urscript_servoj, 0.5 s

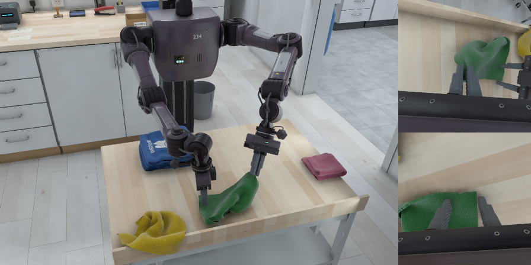R joints 59 -5 -1 34 -51 -88 -22, 684 -98 819, 7 6 -100, -98 21 -6, 46. L joints 96 27 -107 70 -43 7 -43, 704 74 905, 43 -38 -82, -11 -92 37, 5. Torso joints 663. Base. Camera 1555 -391 1713, -79 25 -56, 29 96 2
servoj([1.0344, -0.0898, -0.0177, 0.5979, -0.8886, -1.5405, -0.3834]) # right
rq_move(148) # right
servoj([1.6841, 0.4743, -1.8604, 1.2227, -0.7562, 0.1261, -0.7473]) # left
rq_move(244) # left
set_torso([0.663])
set_base([0.000, 0.000, 0.0000])

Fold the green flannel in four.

servoj([1.0314, -0.0858, -0.0303, 0.5903, -0.8783, -1.5236, -0.3895]) # right
servoj([1.6836, 0.4737, -1.8603, 1.2214, -0.7560, 0.1267, -0.7471]) # left
rq_move(240) # left
set_base([0.000, 0.000, 0.0002])
